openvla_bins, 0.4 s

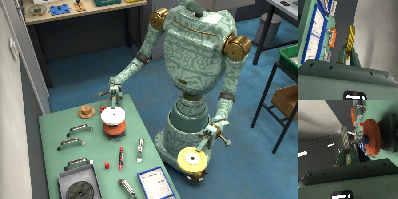R -192 48 1528, 4 69 -72, 0 72 69, 13. L 215 226 1236, -59 55 -58, 0 -72 -69, 13. Base. Camera 1220, 0 -72 -69

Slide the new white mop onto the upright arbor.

128 134 134 128 128 128 0 128 128 128 128 128 128 1 128 128 128
